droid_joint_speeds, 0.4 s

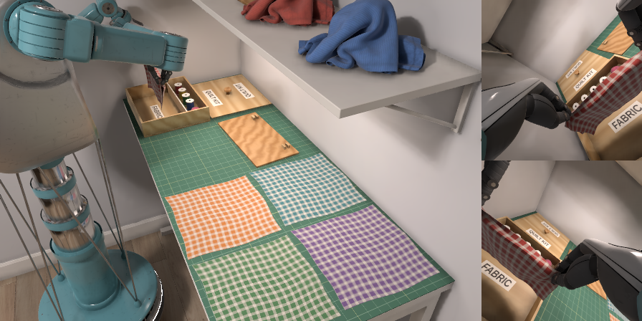R joints 70 8 -91 97 31 -97 111, 452 21 991, 3 9 -100, 94 -35 -1, 0, tips 15 37 125, 20 51 126, 5 48 126. L joints 32 23 -21 105 25 -86 5, 523 206 1018, 3 10 -99, -94 35 0, 0, tips 14 -43 123, 22 -47 125, 6 -45 124. Torso joints 422. Base. Camera -248 -1106 1587, 55 59 -59, 71 -71 -4

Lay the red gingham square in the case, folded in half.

[0.06, -0.04, 0.06, -0.40, 0.05, 0.27, -0.24, 1.00, 0.000, 0.000, 0.000, 0.000, 0.000, 0.000, 0.000, 0.000, 0.000, 0.30, -0.14, -0.06, -0.53, 0.00, 0.18, -0.14, 1.00, 0.000, 0.000, 0.000, 0.000, 0.000, 0.000, 0.000, 0.000, 0.000, -0.001, 0.000, 0.000, 0.000]
